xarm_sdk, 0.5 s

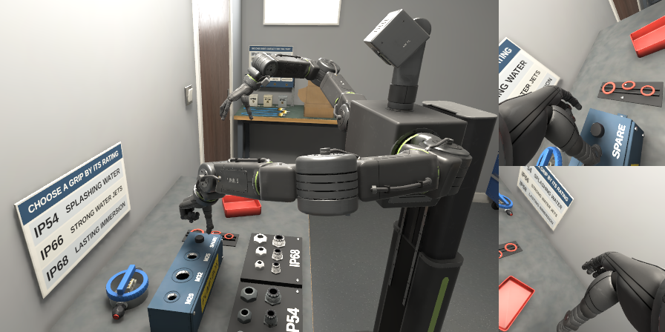R 447 -353 315, 0 0 -100, 100 0 0, 81, tips 13 -10 103, 18 89 104, 3 90 105, -11 90 102, -24 88 86. L 574 28 116, 0 1 -100, -63 78 0, 43, tips 13 -1 102, 13 -76 104, 5 -36 62, -8 -34 55, -18 -33 50. Base. Camera 522 782 590, -10 -92 -38, -99 10 1
right.set_servo_cartesian([446.7, -352.7, 314.6, -179.9, -0.1, 90.0])
right.set_gripper_position(850)
right.move_thumb(12.5, -10.4, 103.3)
right.move_index(17.8, 89.0, 104.3)
right.move_middle(3.3, 89.6, 105.3)
right.move_ring(-10.5, 89.9, 102.2)
right.move_little(-23.7, 87.8, 85.8)
left.set_servo_cartesian([574.2, 28.1, 116.1, 179.7, 0.2, -140.9])
left.set_gripper_position(453)
left.move_thumb(12.8, -0.9, 101.9)
left.move_index(12.8, -76.5, 103.8)
left.move_middle(5.4, -36.4, 62.4)
left.move_ring(-8.3, -34.1, 55.0)
left.move_little(-17.9, -33.0, 49.6)
base.move(0.0, 0.0, 0.0)

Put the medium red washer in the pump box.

right.set_servo_cartesian([446.7, -352.5, 314.5, -179.8, -0.1, 90.0])
left.set_servo_cartesian([536.9, -24.1, 87.4, 179.6, 0.0, -165.2])
left.set_gripper_position(319)
left.move_thumb(12.9, -9.8, 90.5)
left.move_index(12.8, -68.9, 91.6)
left.move_middle(5.4, -36.4, 62.5)
left.move_ring(-8.3, -34.1, 55.1)
left.move_little(-17.7, -33.1, 49.7)
base.move(0.1, -0.1, 0.0)
